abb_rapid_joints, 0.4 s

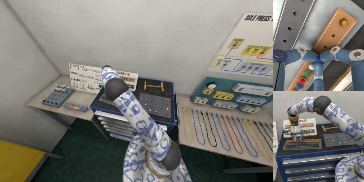R joints -43 49 -30 73 25 65 41, 572 244 983, 1 0 -100, 86 -51 0, 9, tips 0 -12 131, 11 6 131, -11 7 131. Torso joints 582. Base. Camera 16 137 1606, 66 -11 -74, -17 -99 0
MoveAbsJ [-42.7,48.7,-30.1,72.7,24.5,64.7,41.3], vmax, fine, tool0;
g_MoveTo 8.9;
Set_thumb [0.0,-12.0,131.1];
Set_index [10.6,5.8,131.3];
Set_middle [-11.4,6.6,131.2];
Set_torso [582.4];
Set_base [0.0,0.0,0.0];

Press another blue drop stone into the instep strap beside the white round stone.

MoveAbsJ [-42.7,48.4,-30.1,72.8,24.3,65.1,41.3], vmax, fine, tool0;
g_MoveTo 8.0;
Set_thumb [0.0,-12.7,131.5];
Set_index [10.7,6.2,131.1];
Set_middle [-11.4,7.1,131.1];
Set_torso [581.4];
Set_base [0.1,-0.2,0.0];
